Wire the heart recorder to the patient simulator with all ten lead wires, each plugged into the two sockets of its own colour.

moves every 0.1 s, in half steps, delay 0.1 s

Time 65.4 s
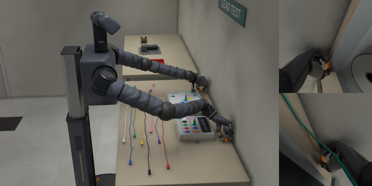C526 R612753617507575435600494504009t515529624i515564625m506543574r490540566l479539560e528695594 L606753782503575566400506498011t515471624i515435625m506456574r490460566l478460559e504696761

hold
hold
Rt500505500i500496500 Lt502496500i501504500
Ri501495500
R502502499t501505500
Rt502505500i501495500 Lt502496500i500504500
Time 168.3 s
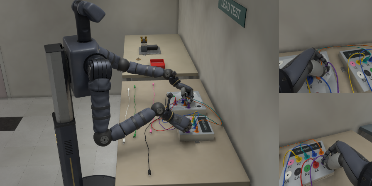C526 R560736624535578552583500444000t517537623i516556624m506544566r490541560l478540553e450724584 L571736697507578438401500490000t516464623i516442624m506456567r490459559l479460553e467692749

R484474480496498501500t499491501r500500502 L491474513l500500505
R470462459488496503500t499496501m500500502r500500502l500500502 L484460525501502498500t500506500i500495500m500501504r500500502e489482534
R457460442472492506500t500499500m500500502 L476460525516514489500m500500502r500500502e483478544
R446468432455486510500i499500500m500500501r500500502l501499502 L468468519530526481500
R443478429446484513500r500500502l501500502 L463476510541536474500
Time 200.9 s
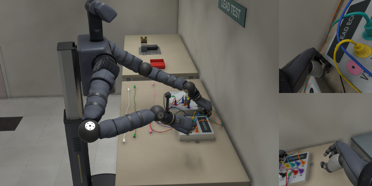C526 R554711585529571564591500459011t515529624i515565625m506544574r490540566l479539560e444681530 L593752677505597524408495539001t515465624i516443625m507456573r490460565l478461558e504689721

L499428502t500499500m500500497r500500497l501500498
L497412505i500501500m500500497l500500498
L492402508t500505502i499494502m500500504r500500504l500500503
L479402520500496500500t500500501i500498501m500500504r500500504l500500503e507470546
L467408536500490500500t499501502i499496502m500500505r500500504l500500504
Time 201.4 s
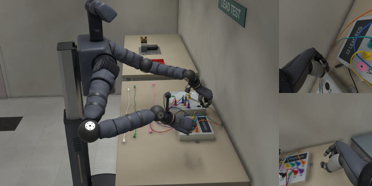C526 R554711585529571564591500459011t515529624i515565625m506544574r490540566l479539560e444681530 L592731678505597524408495539000t515462623i517447624m507457570r490460562l479461556e506684727

L449430554501484502500t500498500i500501500m500500501l500500501
L436454568501480502500t499501500i499499501m500500501l500500501
L428478576501476502500t500501500
L439492565501480502500
L468500534
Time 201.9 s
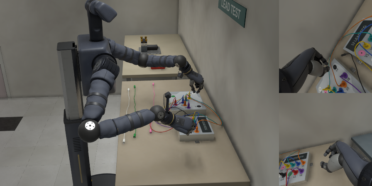C526 R554711585529571564591500459011t515529624i515565625m506544574r490540566l479539560e444681530 L578714692502597524403496525000t515463624i516444626m507457574r490460566l479461559e501683745

hold
hold
L501502498
hold
hold
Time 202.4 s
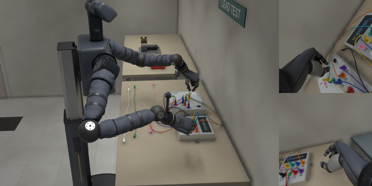C526 R555711585529571564591500459011t515529624i515565625m506544574r490540566l479539560e444681530 L574714697500597525402495521000t515463624i516443626m507457574r490460566l479461559e498684749

hold
R500498500e501504498 L500498500e502504499
Re501510498 Le504508501
Re503516495 Le506512500
Re505520495 Le508516500
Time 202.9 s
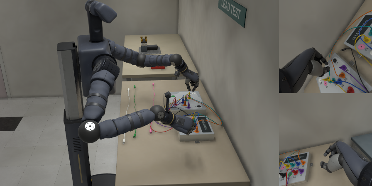C526 R554711585529571564591500459011t515529624i515565625m506544574r490540566l479539560e444682530 L574714697500597525402495521000t515463624i516443626m507457574r490460566l479461559e499685749

Re505524495 L500498500e510520499
Re507526494 Le510520499
Re507526494 Le510520499
R500500500e507524494 Le508518500
Re505520496 L500500500e506514500
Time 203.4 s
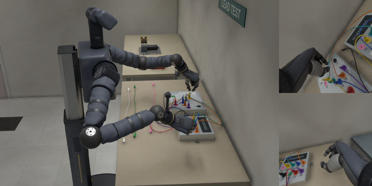C526 R554711585529571564591500459011t515529624i515565625m506544574r490540566l479539560e446690528 L574714697500597525402495521000t515463624i516443626m507457574r490460566l479461559e501691749

Re503514497 L500500500e504510499
hold
hold
L501500498i500499500
L516504483t500508500i499491500
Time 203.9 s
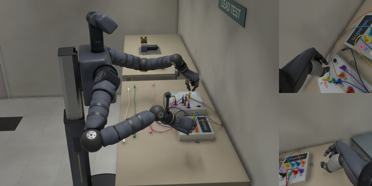C526 R554711585529571564591500459011t515529624i515565625m506544574r490540566l479539560e446692528 L574714697500597525402495521000t515463624i516443626m507457574r490460566l479461559e502692749

L533506468500502500500
L545514454500506500500
L553524444500508500500
L551540444500510500500
L547554452499510498500
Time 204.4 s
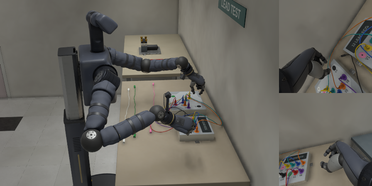C526 R554711585529571564591500459011t515529624i515565625m506544574r490540566l479539560e446692528 L583717687501597525403494524010t515471624i515435626m507456574r490460566l479461559e507691738

L535570463499510498500
L526582474499510498500
L517586485499508498500
L508584492
L503572497
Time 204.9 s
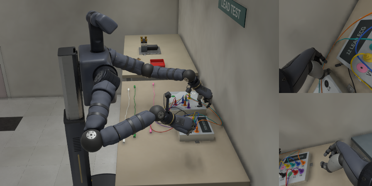C526 R554711585529571564591500459011t515529624i515565625m506544574r490540566l479539560e446692528 L592735678503597525406495533011t515471624i515435626m507456574r490460566l479461559e508695727

L499558498
L500544500e495512497
L498538501
L501528502
L500520500
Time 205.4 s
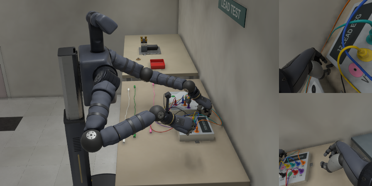C526 R554711585529571564591500459011t515529624i515565625m506544574r490540566l479539560e446692528 L593750677504597525406495533011t515471624i515435626m507456574r490460566l479461559e506700725

L500510500
L498506501
hold
hold
L498504501t500494500i501505500
L498502501
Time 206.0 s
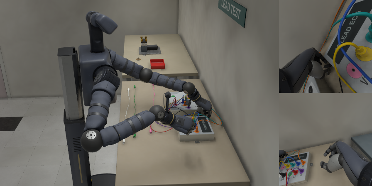C526 R554711585529571564591500459011t515529624i515565625m506544574r490540566l479539560e447692528 L593753677504597524406496533010t515471624i515435625m507456574r490460566l479461559e505701724

Li501506500
Lt500499500i500503500
Lt501495498i501506498m500500499r500500499l500500499
Lt501493498i501508497m500500497r500500497l500500497
Ll501500497
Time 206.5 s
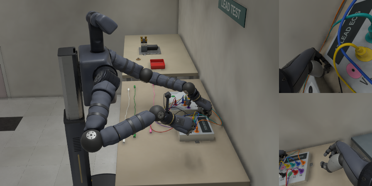C526 R554711585529571564591500459011t515529624i515565625m506544574r490540566l479539560e446692528 L593753677504597524406496533003t515466624i516440626m507456574r490460566l479461559e505701724

L501502502i501505499m500500497r500500497
L509500504500504500500t500495499m500500497r500500497l501499498
L522500506500508500500m500500497l500500498
L534502509500512500500t500494498i501506498m500500497r500499497l500500498
L541502512500518500500i500504498m500500497l500499498
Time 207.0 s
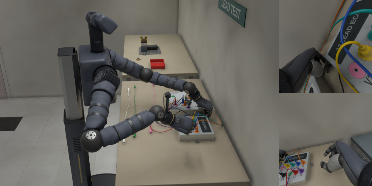C526 R554711585529571564591500459011t515529624i515565625m506544574r490540566l479539560e446692528 L595753678505597524407495536001t515465624i516442625m507456570r490460561l479460555e506700723

L541502512500520500500t500494498i500503499e518468483
L541502512500518500500i500503499r499499499e520462476
L536502509500514500500t501493498i501505499m500500499r499499499e515466471
L527502507500510500500m500500498l500500499e511474472
L514502504r500499499
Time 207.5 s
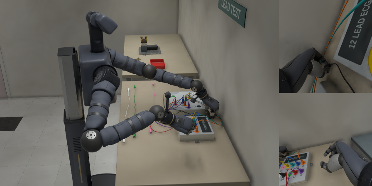C526 R554711585529571564591500459011t515529624i515565625m506544574r490540566l479539560e446692528 L605753680508597524413495550001t515465624i516442625m507456567r490459559l479459553e511692717

L505502503t500493498r500499499
hold
hold
Lt500495499i500504499
Lt500498500i500501500
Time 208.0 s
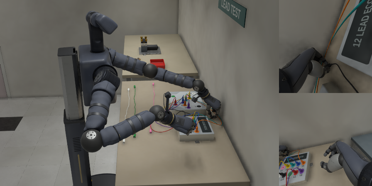C526 R554711585529571564591500459011t515529624i515565625m506544574r490540566l479539560e446692528 L607753681509597523415495552001t515465624i516442625m507456565r490458558l478459553e512690714

Lt500501500i500499500
Lt500502500i500498500
Lt500503500i500496500
Lt500503500
Li499495500
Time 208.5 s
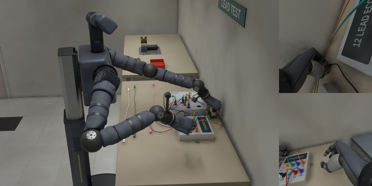C526 R554711585529571564591500459011t515529624i515565625m506544574r490540566l479539560e447692528 L607753681509597523414495552005t515468624i516441625m507456565r490458558l478459553e512690714

hold
Li499495501
hold
Li500496501
Li500496501
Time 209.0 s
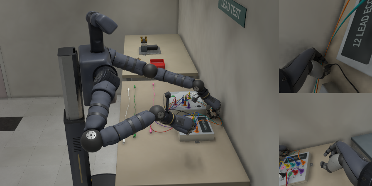C526 R554711585529571564591500459011t515529624i515565625m506544574r490540566l479539560e447692528 L607753681509597523414495552008t515470624i515438625m507456565r490458558l478459553e512690715

L500498500
L500484500
L500468500501502498500e505482526
L499464498507510490500i500501500m500500502r500501502l500500502e503480541
L493474498515518479500t500501500m500500504r500501505e498496551
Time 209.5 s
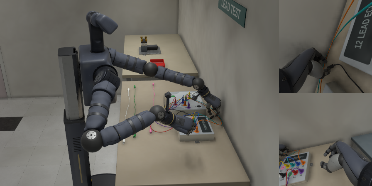C526 R555711585529571564591500459011t515529624i515565625m506544574r490540566l479539560e446692528 L607748681511596524415496553010t515470624i515434626m507456565r490458558l478459553e512688717

L491484498522522473500r500501504l500502505e491506550
L491490496524526468500r500500504
L493494496524526468500m499500502r500500502l501501504
L493496496522524473500m499500502r500500502
L493498498517518479500r500500502
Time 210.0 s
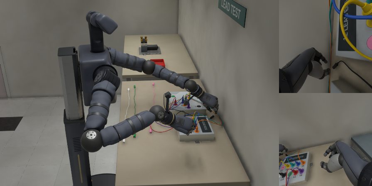C526 R554711585529571564591500459011t515529624i515565625m506544574r490540566l479539560e446692528 L606744680541583537429504570010t515471624i516435626m506456569r490459564l479461558e510689730

L496500499512514484500m500500502l500500501
L498500499508508492500m500500502r500501501
L500500500503502497500m500500502r500501501
Lm500500502
Lm500500502
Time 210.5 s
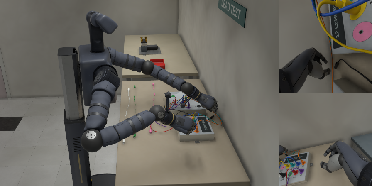C526 R554711585529571564591500459011t515529624i515565625m506544574r490540566l479539560e446692528 L606744680553575540435505576010t515471624i516435626m506456572r490460566l479461559e508691733

L498502501500498500500m500500502
L496516501502486499500
L494532500501476498500
L495536497501482498500
L498532499
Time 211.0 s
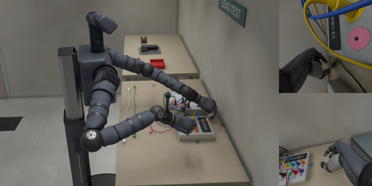C526 R554711585529571564591500459011t515529624i515565625m506544574r490540566l479539560e446692528 L605748680548575546427505569010t515471624i516435626m506457574r490460566l479461559e508694730

L500526500
L499522502
L501512502
L500504500
hold
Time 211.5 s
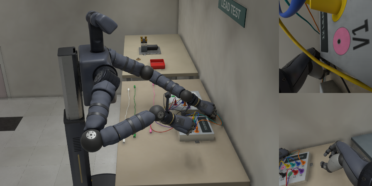C526 R554711585529571564591500459011t515529624i515565625m506544574r490540566l479539560e446692528 L605753680548574547427505568010t514471624i516435626m506457574r490460566l479461559e507697726

Lt502501500
Lt502496501i500505500
Li500506500
Lt501495500i500507499
Lt502497499i500503499
Lt502492498i501506498m500500499r500500499l500500499
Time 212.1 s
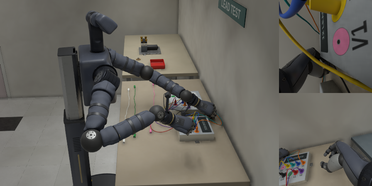C526 R554711585529571564591500459011t515529624i515565625m506544574r490540566l479539560e446692528 L605753680548574547427505568004t513468625i516441625m506457574r490460566l479461559e507697726

Lt503489497i502509497m500500497r500500497l501500497
Lt503487497i502511497
Lm500500497r500500497
Lm500500497r500500497l501499497
Lm500500497
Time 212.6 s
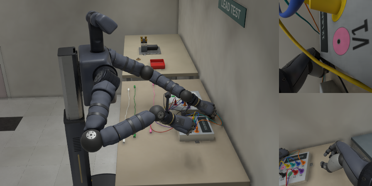C526 R554711585529571564591500459011t515529624i515565625m506544574r490540566l479539560e446692528 L605753680548574546427505568001t514465624i516443625m506456571r490460563l479461557e507697726

L498500501m500500497r500500497
L496482501498498501500m500500497r500500497l500500498
L492460502494496502500t502492497i501509496m500500497l500500498
L488442508481490505500t501495498i500506498m500500497r500499498e503478539
L483438513463484510500t501496499i500505499m500499498l500499499e498480551
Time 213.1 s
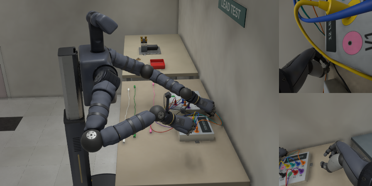C526 R554711585529571564591500459011t515529624i515565625m506544574r490540566l479539560e446692528 L603746681545578543424508565001t514466624i516443625m506456566r490460558l479460553e507695731

L481440522452478513500r499498500l500499500e488488555
R501500504 L481442528446476515500t501494499i501505498m500500501l500499501e482496555
R506502515 L479446531444474516500t501493498i501506497e480500553
R513502532498498501500 L479452531444474516500t501495498i501504498
R525502559498494501500 L478458531445476518500r500500501
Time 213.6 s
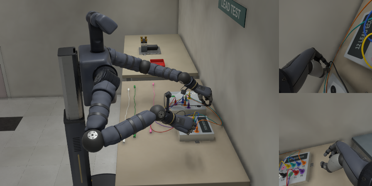C526 R555712587529571564591500459011t515529624i515565625m506544574r490540566l479539560e448692528 L598733686529595512412522541002t514466624i516443625m506456566r490458558l478459553e504694743

R535502582498492501500 L480462533447476517500t501495499
R534502576496492501500e598442485 L485470527456480512500l500501501
R524502558496494501500e580436488 L487480520467484509500
R519502545498496501500 L486482516473488508500m500500501
R518500541498496501500e551506513 L485482514475488507500
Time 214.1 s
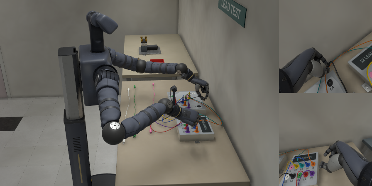C526 R563712605524573564594500465011t515529624i515565625m506544574r490540566l479539560e469681524 L593725691518596477404522515002t514466624i516442625m506456566r490458559l478460554e497696753

R525502551498494501500e550570536 L485480521469486509500l501500500
R530504571496490501500e560606558 L482480524463484510500
R534502586496488501500 L479480531458482514500
R542500598494486502500 L474478534454478515500
R545502610494486502500 L471476537452478513500
